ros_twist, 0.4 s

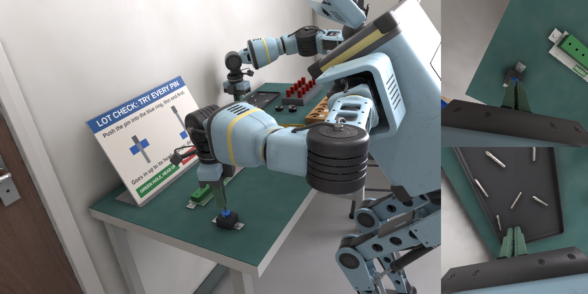R 678 -155 16, 1 0 -100, -100 9 -1, 3. L 315 522 69, -1 0 -100, 34 -94 0, 3. Base. Camera -161 1093 575, 56 -71 -44, -82 -55 -16

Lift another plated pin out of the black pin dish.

right_twist: {linear: {x: -0.002, y: -0.001, z: 0.110}, angular: {x: 0.00, y: 0.00, z: 0.00}}
right_gripper: {position: 0.000}
left_twist: {linear: {x: 0.002, y: 0.003, z: -0.047}, angular: {x: 0.00, y: 0.00, z: 0.00}}
left_gripper: {position: 0.000}
cmd_vel: {linear: {x: 0.000, y: 0.000}, angular: {z: 0.000}}
